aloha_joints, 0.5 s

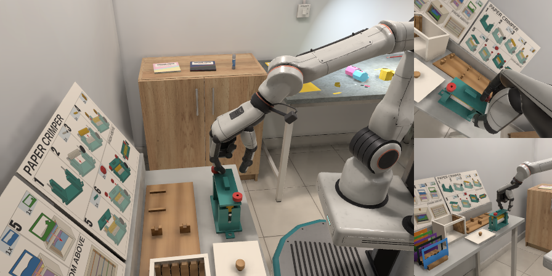R joints -20 -16 121 -21 44 3, 514 164 130, 0 0 -100, 98 19 0, 24, tips 21 31 177, 23 91 176, 9 62 105, -14 57 94, -30 56 84. Torso joints 302. Base. Camera 511 891 678, 8 -85 -53, -100 -9 -1
[-0.346, -0.274, 2.117, -0.358, 0.774, 0.047, 0.17, 0.021, 0.031, 0.177, 0.023, 0.091, 0.176, 0.009, 0.062, 0.105, -0.014, 0.057, 0.094, -0.030, 0.056, 0.084, 0.302, 0.000, 0.000, 0.000]

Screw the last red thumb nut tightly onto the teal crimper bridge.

[-0.303, -0.241, 2.090, -0.310, 0.758, -0.019, 0.25, 0.021, 0.031, 0.177, 0.021, 0.110, 0.179, 0.009, 0.062, 0.105, -0.014, 0.057, 0.093, -0.030, 0.056, 0.084, 0.302, 0.000, 0.000, 0.000]
